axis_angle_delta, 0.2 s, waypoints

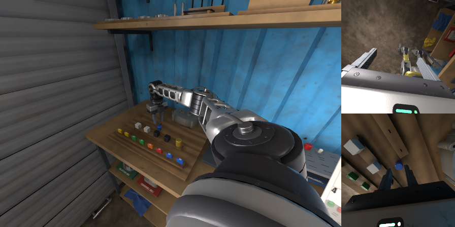R 474 -556 73, -1 0 -100, -33 -94 0, 34. L 340 300 354, 0 0 -100, 0 -100 0, 110. Base. Head -58 32. Camera 88 -76 507, 45 -72 -53, -85 -53 0

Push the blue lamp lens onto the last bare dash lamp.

right position: 0.0 0.0 -1.2; rotation: -0.60 -0.80 0.01 0.2
left position: 0.0 0.0 0.0
base: 0.0 0.0 0.0
head: 0.1 0.0
